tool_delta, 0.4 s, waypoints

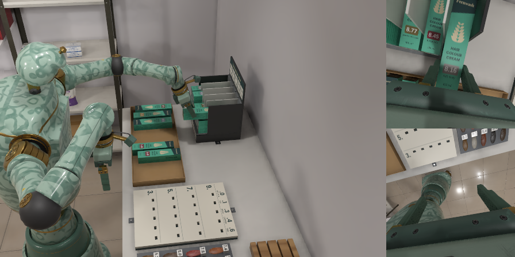R -253 834 894, 0 100 0, 13 0 -99, 110. L 7 1001 1476, 40 91 6, 14 0 -99, 44. Base. Camera 1140, 1 60 80, 100 -1 0

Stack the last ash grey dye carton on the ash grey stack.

R500500500 L503499512500501500490 B500500500
